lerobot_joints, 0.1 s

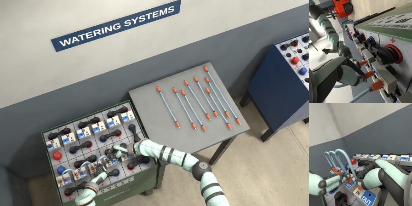R joints 74 21 -64 60 133 -33 19, 564 141 931, -41 80 -45, 89 45 0, 0, tips 13 34 104, 14 49 107, 6 38 53. L joints 32 63 -37 118 30 -28 -22, 551 199 930, 91 8 -41, -11 99 -5, 0, tips 12 -34 105, 13 -50 107, 6 -38 52. Torso joints 229. Base. Camera 118 77 2394, 42 -15 -90, -30 -95 2
{"right_j1.pos": 73.8, "right_j2.pos": 20.9, "right_j3.pos": -64.2, "right_j4.pos": 60.1, "right_j5.pos": 133.2, "right_j6.pos": -33.4, "right_j7.pos": 19.0, "right_grip.pos": 0, "right_thumb_x.pos": 12.6, "right_thumb_y.pos": 34.1, "right_thumb_z.pos": 104.1, "right_index_x.pos": 13.9, "right_index_y.pos": 49.1, "right_index_z.pos": 106.8, "right_middle_x.pos": 5.5, "right_middle_y.pos": 37.7, "right_middle_z.pos": 52.7, "left_j1.pos": 32.1, "left_j2.pos": 63.2, "left_j3.pos": -36.8, "left_j4.pos": 118.0, "left_j5.pos": 30.4, "left_j6.pos": -28.4, "left_j7.pos": -22.2, "left_grip.pos": 0, "left_thumb_x.pos": 12.2, "left_thumb_y.pos": -34.3, "left_thumb_z.pos": 104.6, "left_index_x.pos": 12.9, "left_index_y.pos": -49.8, "left_index_z.pos": 106.6, "left_middle_x.pos": 5.8, "left_middle_y.pos": -37.7, "left_middle_z.pos": 52.3, "t1.pos": 228.6, "forward.pos": 0.0, "left.pos": 0.0, "turn_left.pos": 0.0}

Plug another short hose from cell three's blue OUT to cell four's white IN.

{"right_j1.pos": 73.2, "right_j2.pos": 20.2, "right_j3.pos": -64.0, "right_j4.pos": 58.9, "right_j5.pos": 133.2, "right_j6.pos": -34.0, "right_j7.pos": 18.1, "right_grip.pos": 0, "right_thumb_x.pos": 20.4, "right_thumb_y.pos": 76.1, "right_thumb_z.pos": 72.7, "right_index_x.pos": 24.7, "right_index_y.pos": 1.3, "right_index_z.pos": 68.6, "right_middle_x.pos": 5.5, "right_middle_y.pos": 37.7, "right_middle_z.pos": 52.7, "left_j1.pos": 32.2, "left_j2.pos": 62.7, "left_j3.pos": -37.6, "left_j4.pos": 116.6, "left_j5.pos": 30.3, "left_j6.pos": -27.5, "left_j7.pos": -22.8, "left_grip.pos": 0, "left_thumb_x.pos": 20.3, "left_thumb_y.pos": -78.0, "left_thumb_z.pos": 71.1, "left_index_x.pos": 25.1, "left_index_y.pos": -2.6, "left_index_z.pos": 69.6, "left_middle_x.pos": 5.7, "left_middle_y.pos": -37.5, "left_middle_z.pos": 52.2, "t1.pos": 227.5, "forward.pos": 0.0, "left.pos": 0.0, "turn_left.pos": 0.0}
